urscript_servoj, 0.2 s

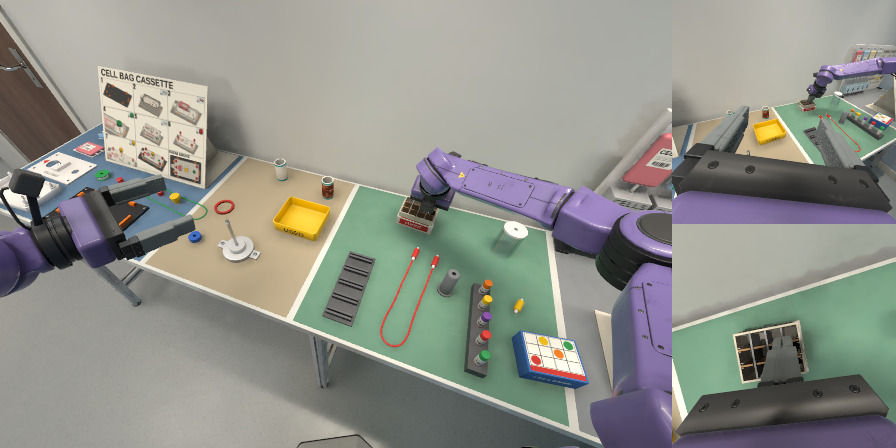R joints 92 44 75 78 47 80 52, 659 -324 57, 35 -23 -91, -56 -83 0, 1. L joints 139 99 46 130 -35 -30 130, 484 212 303, 59 -79 -16, -81 -57 -13, 94. Torso joints 760. Base. Camera 128 -9 624, 66 -8 -75, -11 -99 0
servoj([1.5981, 0.7755, 1.3022, 1.3633, 0.8132, 1.3974, 0.9046]) # right
rq_move(252) # right
servoj([2.4296, 1.7323, 0.7958, 2.2698, -0.6129, -0.5322, 2.2736]) # left
rq_move(0) # left
set_torso([0.760])
set_base([0.000, 0.000, 0.0000])

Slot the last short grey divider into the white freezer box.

servoj([1.5939, 0.7747, 1.3019, 1.3622, 0.8122, 1.3922, 0.9086]) # right
rq_move(255) # right
servoj([2.4298, 1.7318, 0.7952, 2.2693, -0.6122, -0.5320, 2.2727]) # left
